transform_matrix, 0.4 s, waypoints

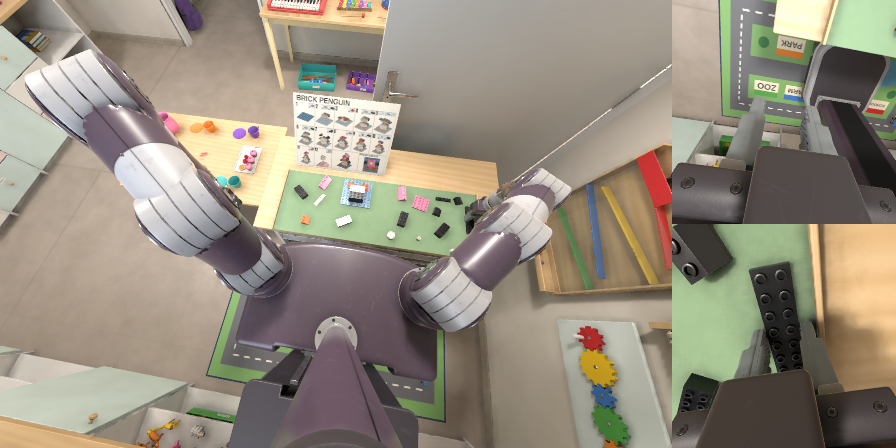R 444 -494 28, 0 1 -100, 1 -100 -1, 31. L 232 388 209, 0 0 -100, 0 -100 0, 36. Base. Camera -3 9 895, 36 6 -93, 16 -99 0
right matrix: 1.000 0.010 0.000 0.444 0.010 -1.000 0.006 -0.494 0.000 -0.006 -1.000 0.028; gripper: 0.031
left matrix: 1.000 -0.005 -0.004 0.232 -0.005 -1.000 -0.002 0.388 -0.004 0.002 -1.000 0.209; gripper: 0.036
base: 0.000 0.000 0.000

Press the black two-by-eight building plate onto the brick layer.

right matrix: 1.000 0.028 -0.002 0.444 0.028 -1.000 0.007 -0.493 -0.002 -0.007 -1.000 0.033; gripper: 0.000
left matrix: 1.000 -0.005 -0.004 0.232 -0.005 -1.000 -0.003 0.388 -0.004 0.003 -1.000 0.209
